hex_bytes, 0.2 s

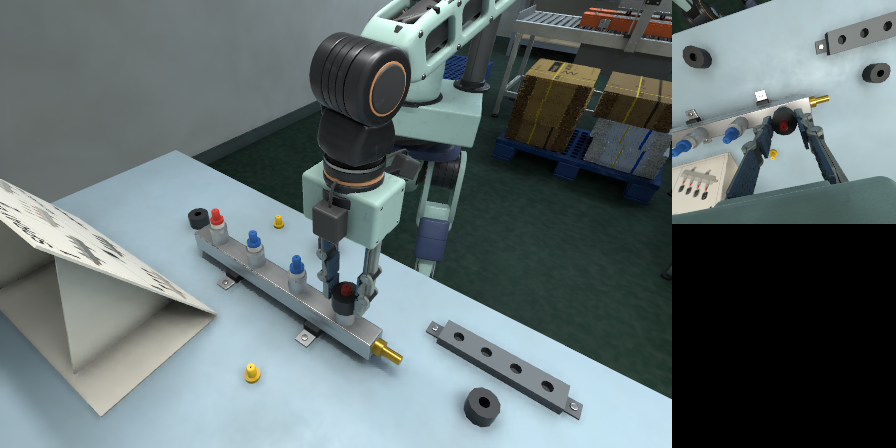R 24 387 330, 0 100 0, 80 -1 -60, 39. Base. Camera 496, 2 63 77, 100 -3 0

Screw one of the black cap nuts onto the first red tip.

8018048027FE802808A01800800800
